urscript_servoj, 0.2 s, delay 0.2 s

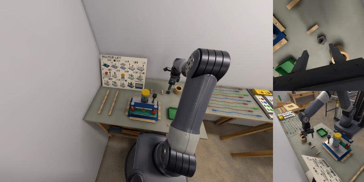R joints 5 45 74 -1 62 -77, 572 -46 112, -1 -1 -100, 95 -30 -1, 58. Torso joints 528. Base. Head 9 52. Camera 16 164 707, 61 9 -79, 15 -99 0
servoj([0.0845, 0.7806, 1.2912, -0.0161, 1.0801, -1.3406])
rq_move(120)
set_torso([0.528])
set_base([0.000, 0.000, 0.0000])
set_head([0.1504, 0.9073])

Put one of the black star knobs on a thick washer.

servoj([0.1122, 0.8933, 1.2830, 0.0009, 0.9649, -1.5336])
set_base([0.000, 0.000, -0.0001])
set_head([0.1483, 0.9061])
